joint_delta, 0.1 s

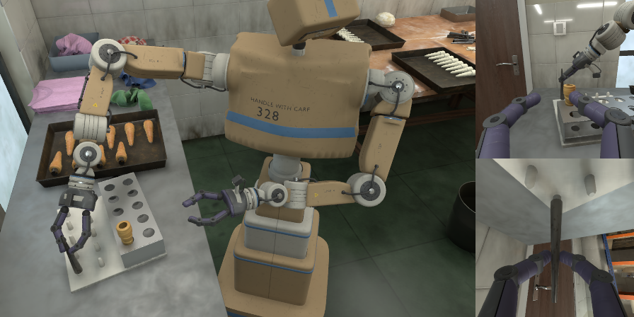R joints -56 128 22 88 -9 -5 35, 589 -474 123, 74 3 -68, -4 100 1, 7, tips 0 -11 146, 0 12 147. L joints 41 -1 -80 84 21 -12 125, 439 -200 169, 57 -82 9, -82 -57 1, 37, tips 0 27 146, 0 -27 146. Torso joints 494. Base. Camera 1025 70 863, -75 -19 -63, -24 97 0

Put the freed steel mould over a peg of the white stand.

R478501503495516491497493t500506498i500491497 L519510485510497492458500t500500500i500500500 B500500500
